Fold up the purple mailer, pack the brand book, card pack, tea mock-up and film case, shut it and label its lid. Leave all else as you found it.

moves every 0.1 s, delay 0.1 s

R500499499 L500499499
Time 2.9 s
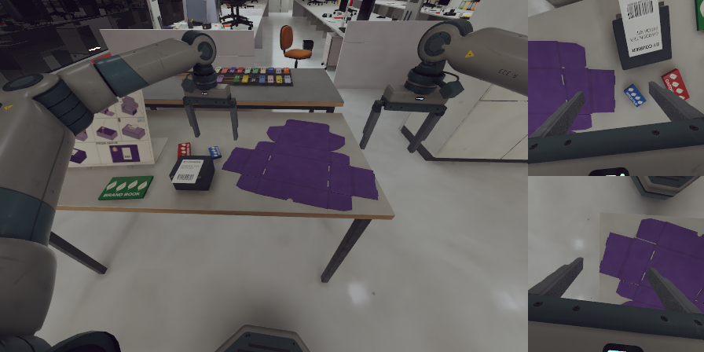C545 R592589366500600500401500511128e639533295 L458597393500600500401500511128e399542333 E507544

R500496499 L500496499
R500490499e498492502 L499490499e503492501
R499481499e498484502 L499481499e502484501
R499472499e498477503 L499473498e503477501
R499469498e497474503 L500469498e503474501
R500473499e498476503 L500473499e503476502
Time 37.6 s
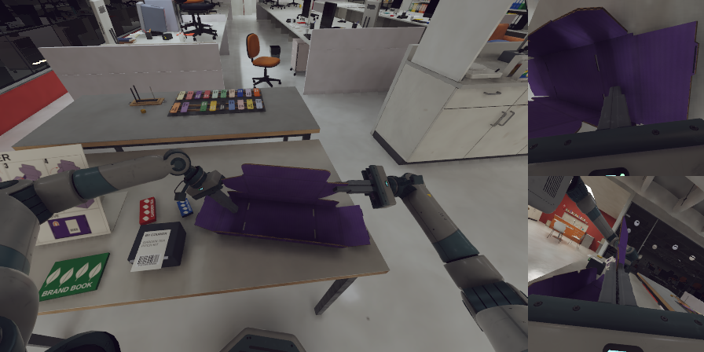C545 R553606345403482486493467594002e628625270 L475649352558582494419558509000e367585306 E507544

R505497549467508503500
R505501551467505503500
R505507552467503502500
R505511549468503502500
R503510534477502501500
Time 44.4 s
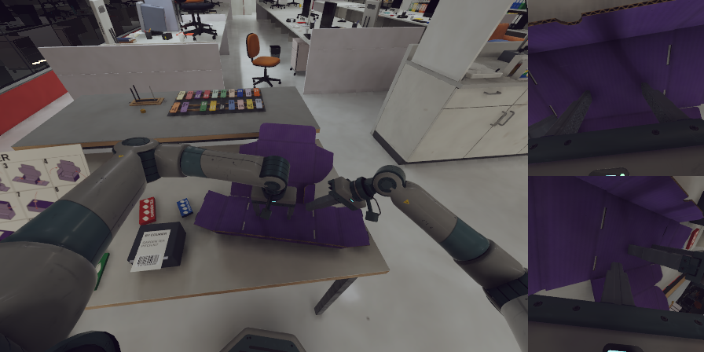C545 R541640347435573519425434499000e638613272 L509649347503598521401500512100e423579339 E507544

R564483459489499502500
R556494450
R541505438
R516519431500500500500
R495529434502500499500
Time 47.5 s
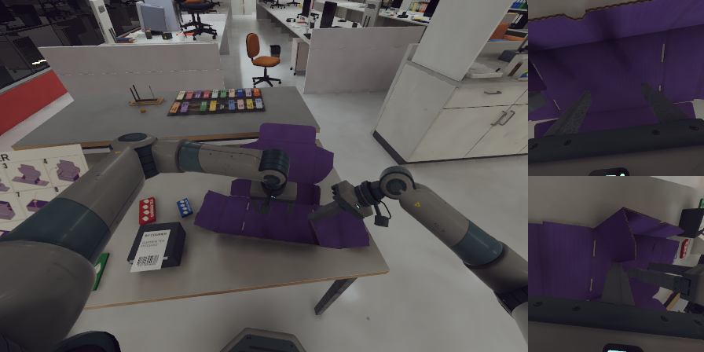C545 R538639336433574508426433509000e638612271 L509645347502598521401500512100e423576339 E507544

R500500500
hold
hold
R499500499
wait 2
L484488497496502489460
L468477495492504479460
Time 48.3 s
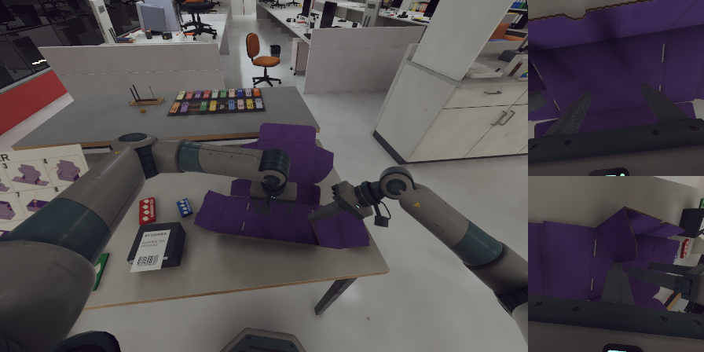C545 R538639336433574508426433509000e638612270 L509644346503598520401501512100e423576339 E507544

R491499501501500493500 L451472498489504471460e390519454
R480499504502501484500 L443477503487504468460e390532436
R473499509503501476500 L438483511486503468460e400525429
R472500511504502472500 L436485519486503469479e417511432
R475503512504503470500 L439486530489502473500
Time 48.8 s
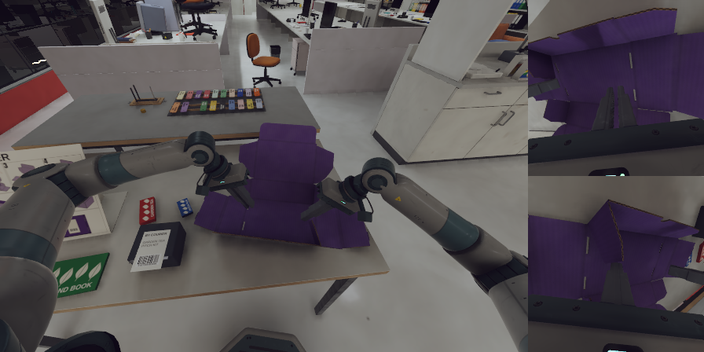C545 R532639338450586510414449508000e633611281 L487635348546589501412546513000e381584318 E507544

R478507512505503470500 L446490542492501479500
R481511513505504470500e444475557 L454496554495500487500
R483515513505504471500e445465554 L462502562
R488513511504504476500e456466542 L473504552
R495507506e474479523 L486502530
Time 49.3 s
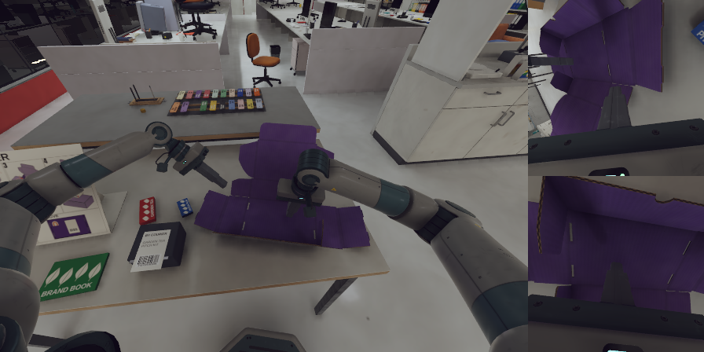C545 R522644344495598519401492511000e608601308 L464632369567574492427568509000e368585305 E507544

R500501501501501495500
hold
hold
hold
L500500500
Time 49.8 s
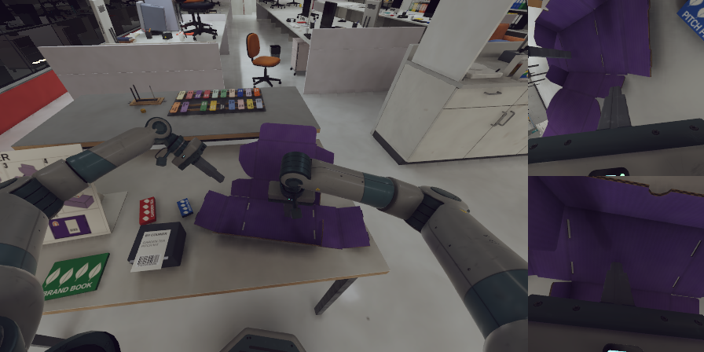C545 R522645345503598521401500512000e601596314 L461633374567574492426567509000e370585308 E507544

hold
L502499500
L503499500
R501499499
hold
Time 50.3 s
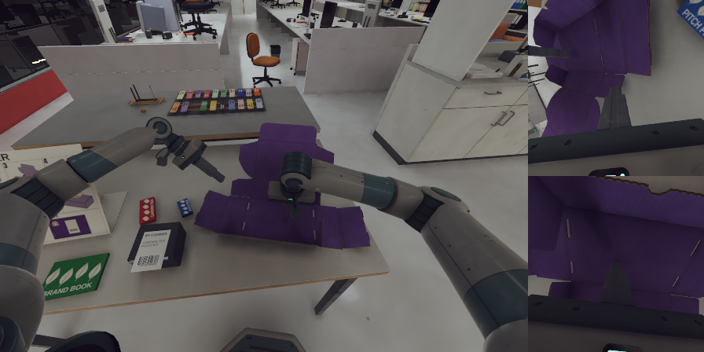C545 R522645345503598521401500512000e601596314 L462633375566574492426567509000e371585308 E507544

R501499499
hold
R501499499500500500540 L501500500499500500500
R501499499500500500540 L502506504490500501500
R501500499500500500540 L504512509480500503500
R500507499500500500540e502496501 L506516513473501504500
R500514498500500500540e503493502 L506517514472501504500
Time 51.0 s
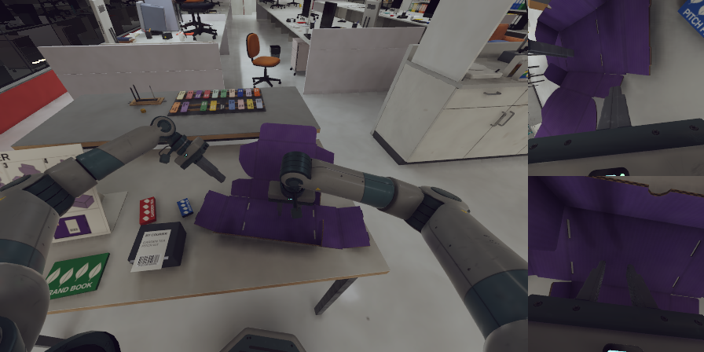C545 R522645345503598521401500512042e602596314 L462635376566574487426567504000e376586313 E507544

R500514498500500500529e503495501 L505514512475501504500
R500511498 L504511509479500504500
R500508498 L504509507482500504500
R501509498 L514512503487500503500
L527515499
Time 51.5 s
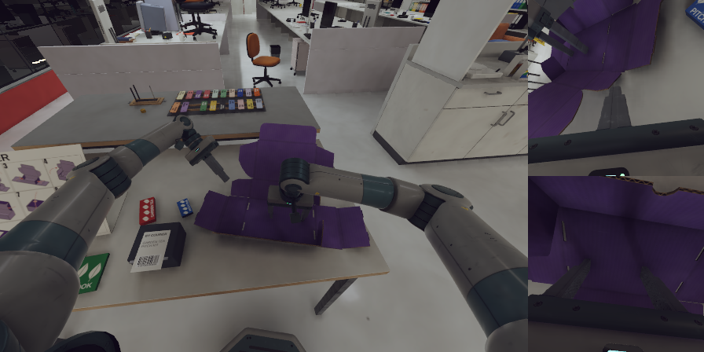C545 R521650345503598521401500512100e602594314 L464642382563565456423559477000e402587329 E507544

L531512494
L525505490
L515496487505500500500
R500509498500500500500 L507490483510500499500
L502485480514500498500e449500478
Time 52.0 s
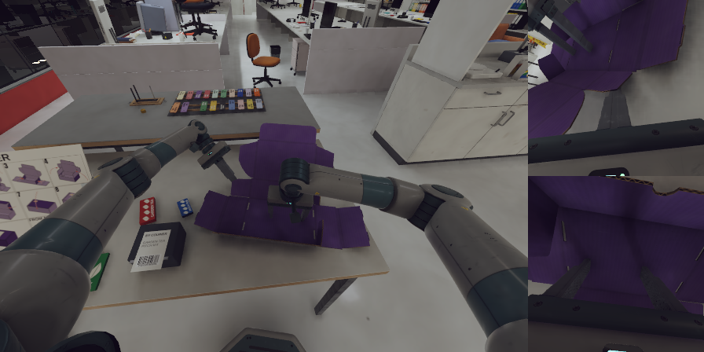C545 R521650345503598521401500512100e602594314 L474646380561563453422557475000e409590331 E507544

L504484477518500497500e447498475
L509485475521500496500e449498472
L516485473524500496500
L523486472526500495500
L528489472527500495500
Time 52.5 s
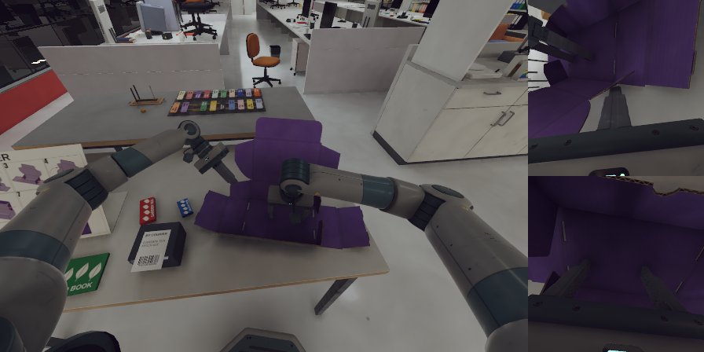C545 R522650345503598521401500512100e602594314 L478640371563573474423564493000e386589319 E507544

L530493473526500495500
L532499477523501495500
L535508486519501496500
L535517499513501497500
L531525511
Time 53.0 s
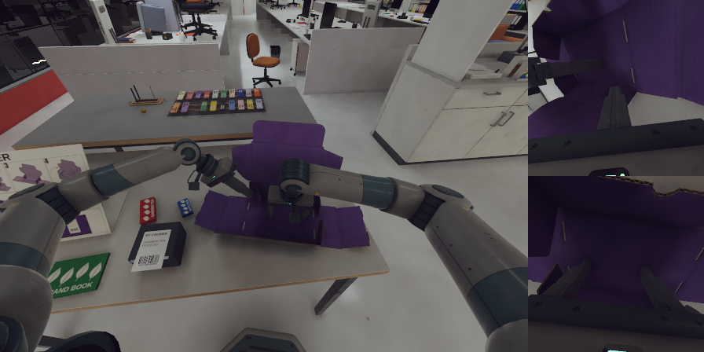C545 R522650346503598522401500512100e602594315 L491639361567574503427566519000e376592310 E507544

L521525514
L512516510
L497501494499500500500
R500509498 L480487469495500501500e476487488
L471479459493500501500
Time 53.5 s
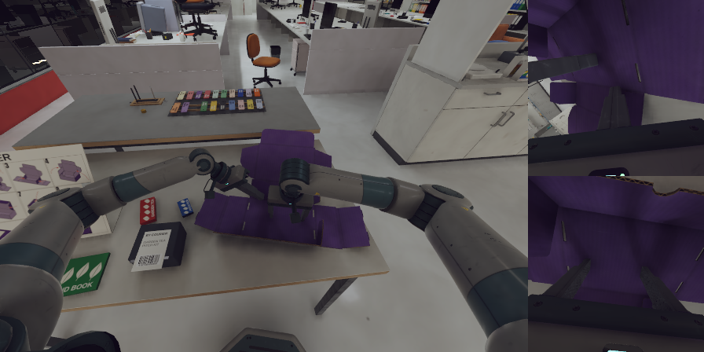C545 R521650346503598521401500512100e602594315 L499646364569572507428566523000e382598312 E507544

L478483470495500501500
L491492487
hold
hold
hold
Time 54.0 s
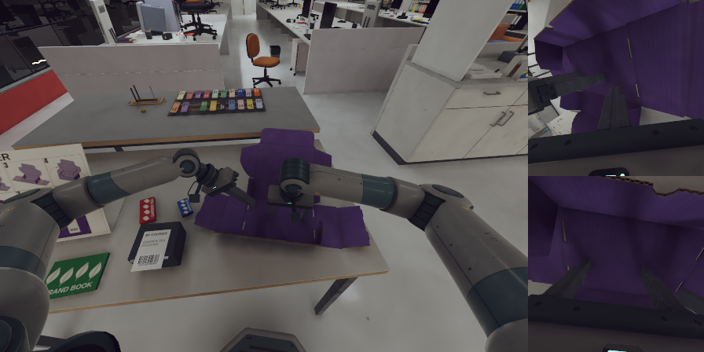C545 R521649346503598521401500512100e602594315 L491641353568573503428566519000e373593307 E507544

L500499499
hold
L500499498
hold
hold
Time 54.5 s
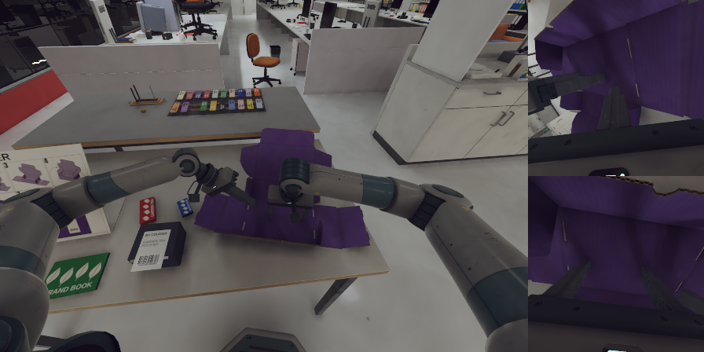C545 R521649346503598521401500512100e602594315 L491641353568573502428566519000e373593307 E507544

hold
L475488490495500502500
L449478481491500505500
L428476477490499510500
L425485475492500513500
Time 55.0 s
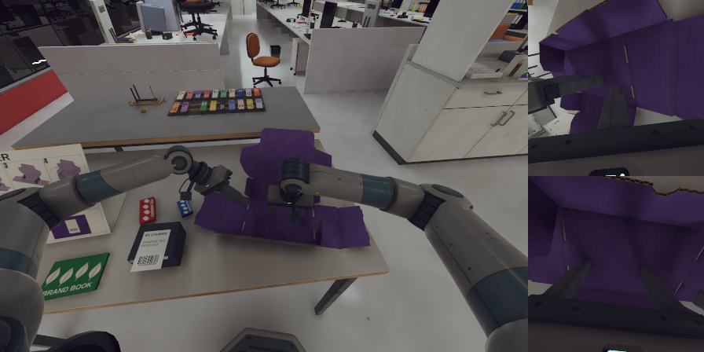C545 R521649345503598521401500512100e602594314 L483637350566575499426565516000e368589304 E507544

L433497463497500514500
L446509447501500513500
L468523435508500508500
L490530435513500503500
L515526452511500500500
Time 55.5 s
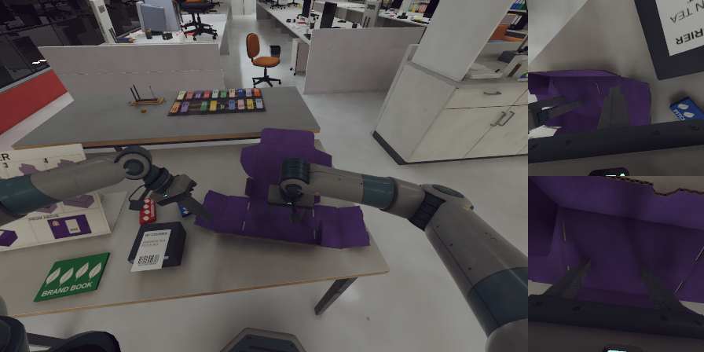C545 R522649346503598521401500512100e602594315 L456637331551586498415551513000e351576285 E507544

L531516474e509518508
L533506499501501499500e518519525
L527498514499501498500
L521491525496501494500
L521486531493501489500
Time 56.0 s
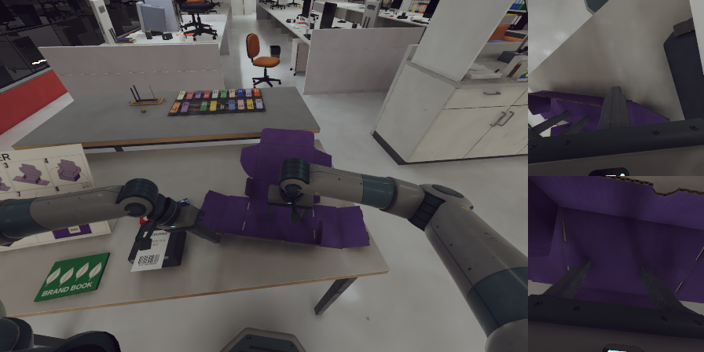C545 R521649346503598521401500512100e602594315 L466644321552585506416550518000e352582285 E507544

L528486532492501486500
L536488529492501487500
L540493525493501491500
L540498521494500496500
L539506508496500499500
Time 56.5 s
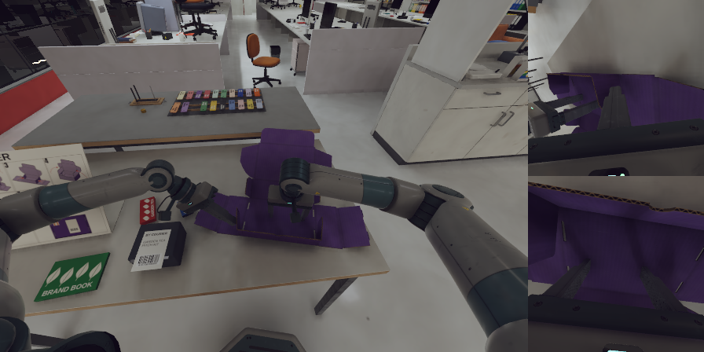C545 R522649346503598521401500512100e602594315 L479640334566575495426566513000e361587296 E507544

L538512493497500500500
L530517477
L521517469
L511512475
L503503491
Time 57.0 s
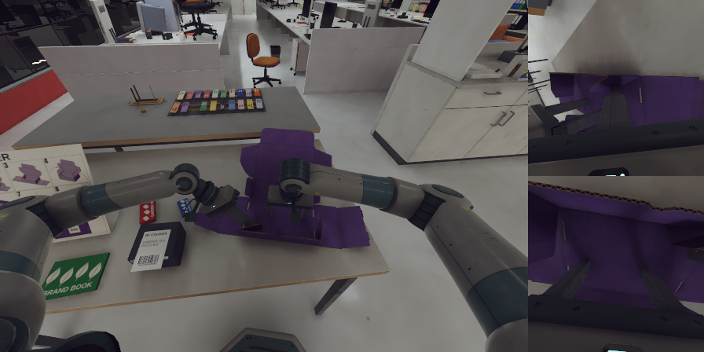C545 R521649346503598521401500512100e602594315 L494645331567574491427567510000e371595303 E507544

L492487523e501487508
L485474548
L486474545
L493485523
hold
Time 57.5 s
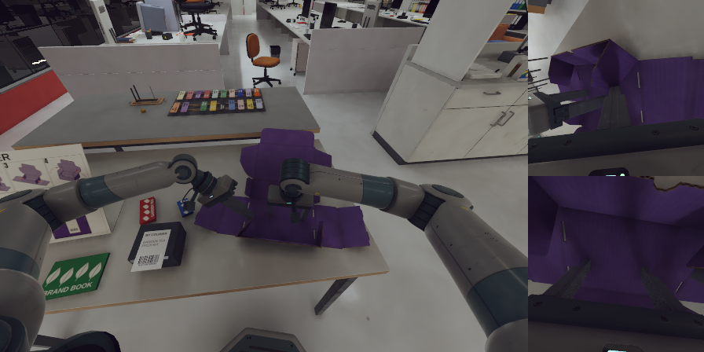C545 R521649346503598521401500512100e602594315 L490639340567574492427567510000e371591306 E507544

hold
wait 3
L501500500
L501501500
hold
hold
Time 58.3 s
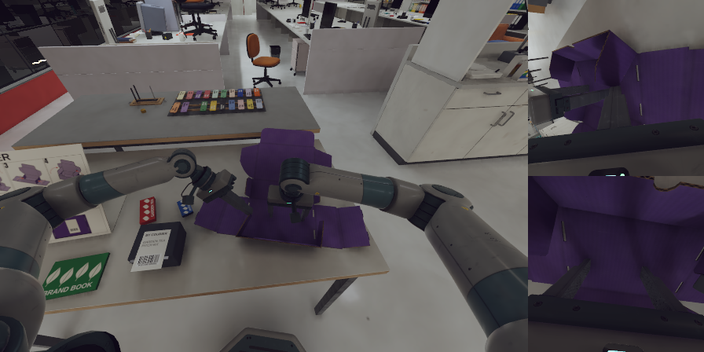C545 R521649346503598521401500512100e602594315 L490638342567574492427567510000e371591306 E507544

hold
R501497497499500500478 L498491505500499501500
R501482497499501501500 L496482509500499503500
R502458494498504507500e515469505 L494474509501499506500
R503438492496509515500e527462501 L493472504501500510500
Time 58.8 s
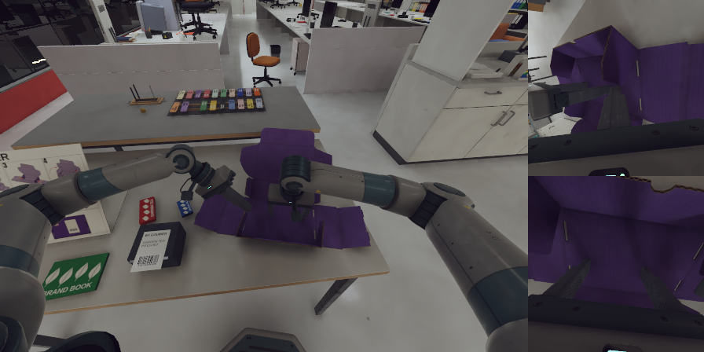C545 R522646344502598520401499513100e602593314 L489635344565575492425566509000e371589306 E507544

R508436491493515522500 L492473500502500513500
R511445493489519526500 L492476497502500515500
R515460497487521528500 L492480493501500515500
R517472500486522529500 L492484487501500515500
R518482503486522529500 L492490479501500515500
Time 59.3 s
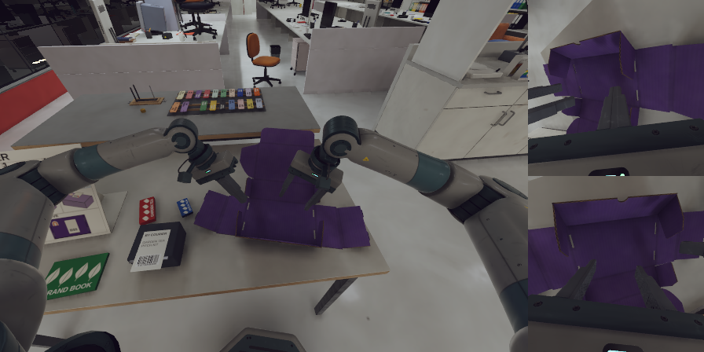C545 R525622342471595510414469540078e619583309 L485624343549587494413549510000e374579314 E507544

R519486505485522529500 L492496473501501515500
R519490507484522528500 L492500470500501514500
R519493509484521528500 L492500470499501514500
R518496512483521527500 L492501470499500514500
R518499514482520527500 L492501470500500514500
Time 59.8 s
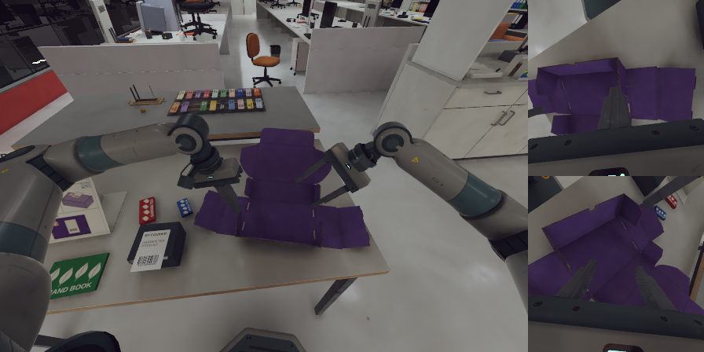C545 R534617346435576505452454574078e636593291 L481622331528596494405528511000e379573320 E507544

R517503517480519526500 L491500469500500514500
R515507521478518526500 L492501472500501513500
R514511524477517525500 L496510484499501509500
R513514526476516525500 L502520498e511507505
R513516528476515525500 L503522510
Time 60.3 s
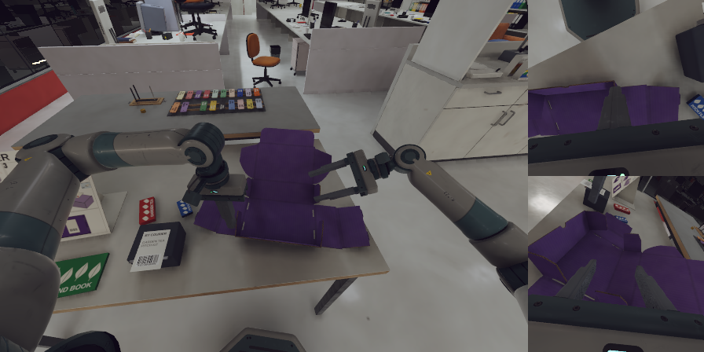C545 R541620355411546506493473596078e639604278 L478625321510599494401510511000e387570327 E507544

R513516526477514523500 L503516515500500500500
R508521513484510516500 L503510517
R502523499 L503509517
R498520489 L503511517
R497511484 L503512517
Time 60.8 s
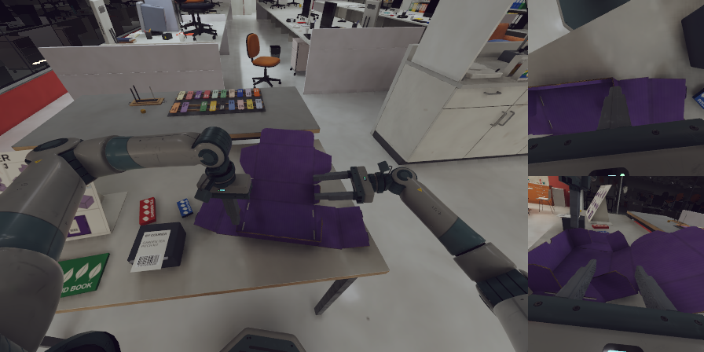C545 R545629362404524511512500599078e634616273 L480630328510599494401510511000e389573327 E507544

R497502479 L502512512
R497497476 L502511507
R495496474
R494498474
R493502474
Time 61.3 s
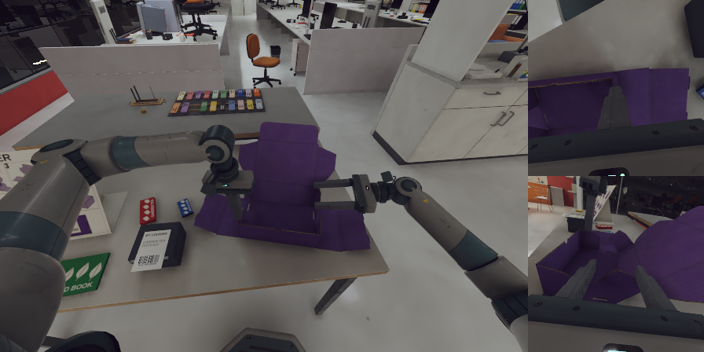C545 R544629353404523513513498599078e638618266 L481633333509599493401510511000e391574328 E507544

R493506475
R493510475
R493513476
R495514482
R497513488 L500505501
